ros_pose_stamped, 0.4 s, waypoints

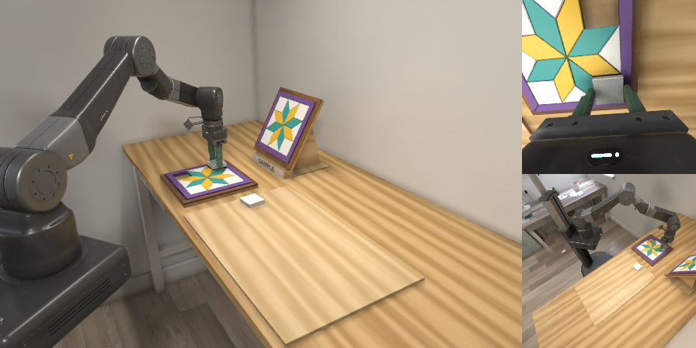R 778 10 50, 0 0 -100, 60 80 0, 53. Base. Camera -387 -709 584, 83 39 -40, 41 -91 -4
pose: {position: {x: 0.7784, y: 0.0102, z: 0.0504}, orientation: {x: -0.317, y: -0.949, z: -0.001, w: 0.001}}
gripper: {position: 0.0534}
base: {forward: 0.0000, left: 0.0000, turn_left: 0.000}

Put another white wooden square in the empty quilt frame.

pose: {position: {x: 0.7780, y: 0.0086, z: 0.0505}, orientation: {x: -0.319, y: -0.948, z: 0.002, w: -0.001}}
gripper: {position: 0.0435}
base: {forward: -0.0001, left: 0.0000, turn_left: 0.000}
